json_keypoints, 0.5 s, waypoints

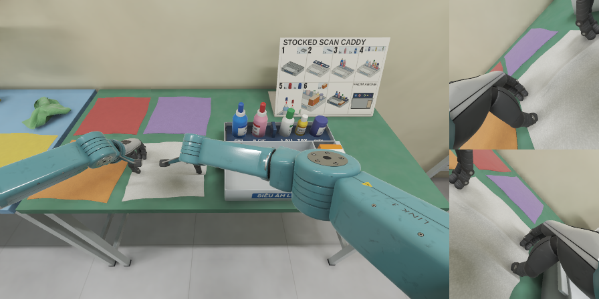R 560 83 15, 1 0 -100, 100 0 1, 42, tips 15 19 124, 21 75 126, 4 76 125. L 563 288 15, 1 0 -100, -100 1 -1, 42, tips 16 -19 124, 22 -76 125, 4 -76 125. Base. Head 0 49. Camera 133 -1 577, 66 0 -75, 0 -100 0
{"right": {"points": [559.8, 82.9, 135.1, 529.7, 83.1, 15.0, 591.2, 82.9, 15.3], "thumb": [14.7, 19.1, 124.1], "index": [21.0, 75.3, 125.6], "middle": [4.2, 76.0, 125.2]}, "left": {"points": [560.9, 287.6, 135.1, 531.5, 287.9, 14.6, 593.9, 287.5, 15.5], "thumb": [15.9, -18.6, 124.0], "index": [21.5, -76.1, 125.0], "middle": [4.1, -75.9, 125.4]}, "base": [0.0, 0.0, 0.000], "head": [-0.001, 0.851]}

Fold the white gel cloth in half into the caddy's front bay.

{"right": {"points": [560.6, 82.9, 132.0, 529.5, 83.1, 11.9, 592.2, 82.8, 12.1], "thumb": [15.7, 18.2, 124.1], "middle": [4.1, 75.3, 125.2]}, "left": {"points": [560.5, 287.5, 131.1, 530.5, 287.7, 10.9, 592.6, 287.5, 11.4], "thumb": [15.4, -18.8, 124.5], "index": [21.6, -76.4, 124.8], "middle": [3.8, -75.4, 124.6]}, "base": [-0.2, 0.0, 0.000], "head": [-0.003, 0.851]}
